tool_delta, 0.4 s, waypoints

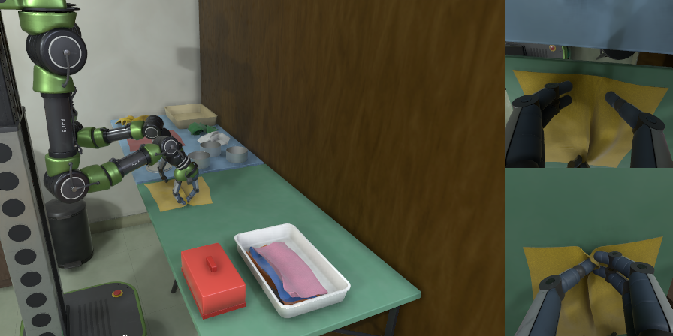R -228 707 1297, -2 100 0, -92 -2 -39, 0, tips 0 0 143, 12 15 144, -12 12 146. L -312 696 1477, -1 100 0, 92 1 40, 48, tips 0 33 146, 12 -32 147, -12 -32 147. Base. Camera 1523, 1 40 92, 100 -3 0

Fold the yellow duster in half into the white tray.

R500500500500501500500t500516490i500495498m500482493 L498499500500499500501t500501500i500499500m500500500 B500500500
